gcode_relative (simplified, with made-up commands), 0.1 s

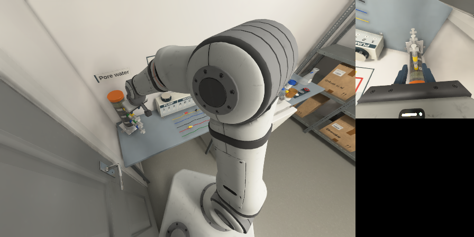R 366 491 332, 23 43 -87, -89 46 0, 38. Camera -3 167 802, 60 14 -79, 23 -97 0

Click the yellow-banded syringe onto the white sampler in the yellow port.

M2
